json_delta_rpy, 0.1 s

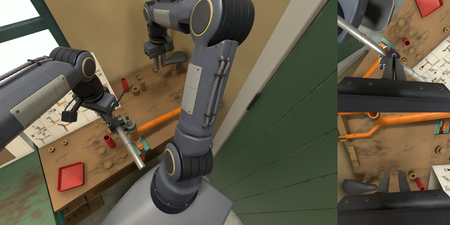R 401 -482 1024, -1 -1 -100, 28 96 -1, 20. L 350 -150 1052, 0 -1 -100, 95 30 0, 6. Base. Camera 16 -58 1511, 34 -43 -84, -78 -62 0

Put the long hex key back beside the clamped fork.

{"right": {"position": {"x": 2.0, "y": 19.0, "z": 7.8}, "rotation": {"roll": -1.9, "pitch": 0.6, "yaw": 6.1}}, "left": {"position": {"x": 0.2, "y": -0.2, "z": 1.0}, "rotation": {"roll": 0.1, "pitch": 0.4, "yaw": 1.5}, "grip": 0.00}}
